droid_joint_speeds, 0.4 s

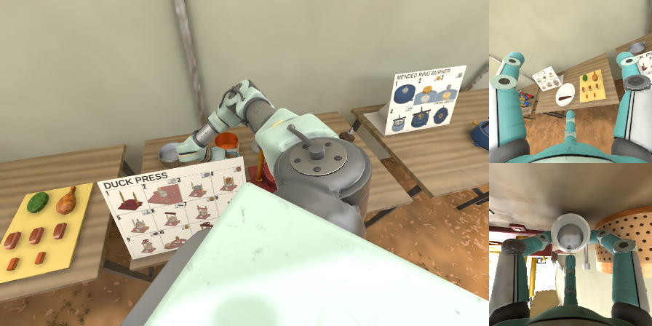R joints 69 47 -116 80 -149 111 -109, 375 -497 49, -36 -61 -70, 56 -75 35, 50, tips 0 -36 147, 32 18 147, -22 13 145. L joints 80 65 -20 140 -125 95 -81, 421 227 642, 83 -48 -29, -52 -84 -11, 142, tips 0 82 147, 71 -41 147, -71 -41 147. Torso joints 496. Base. Head -59 52. Camera 64 -65 725, 31 -53 -79, -86 -51 0

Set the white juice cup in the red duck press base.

[0.10, 0.42, 0.19, 0.56, 0.01, -0.10, 0.10, 0.76, 0.000, 0.001, -0.001, -0.004, 0.000, -0.003, -0.001, 0.000, -0.003, 0.00, 0.00, 0.00, 0.00, 0.00, 0.00, 0.00, 0.00, 0.000, 0.000, 0.000, 0.000, 0.000, 0.000, 0.000, 0.000, 0.000, 0.001, 0.000, 0.000, 0.000, 0.00, 0.00]
